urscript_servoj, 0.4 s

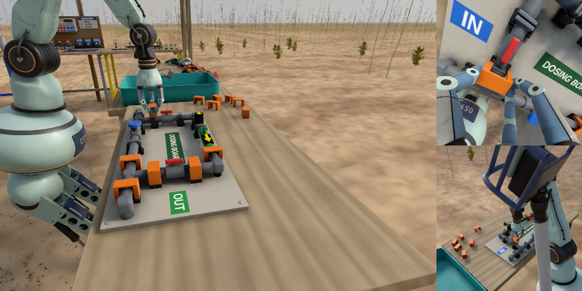R joints 12 11 129 3 31 75, 336 -74 908, 0 0 -100, 1 -100 0, 29, tips 0 -56 146, 5 4 146, -4 4 147. Torso joints 251. Base. Camera 373 -1011 1197, 20 88 -43, 98 -22 -1
servoj([0.2055, 0.1872, 2.2502, 0.0548, 0.5488, 1.3106])
rq_move(202)
set_thumb([0.000, -0.056, 0.146])
set_index([0.005, 0.004, 0.146])
set_middle([-0.004, 0.004, 0.147])
set_torso([0.251])
set_base([0.000, 0.000, 0.0000])

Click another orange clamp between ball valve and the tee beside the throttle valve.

servoj([0.2017, 0.2448, 2.2610, 0.0604, 0.4793, 1.3085])
rq_move(171)
set_thumb([0.000, -0.011, 0.133])
set_index([-0.036, -0.021, 0.097])
set_middle([0.037, -0.021, 0.097])
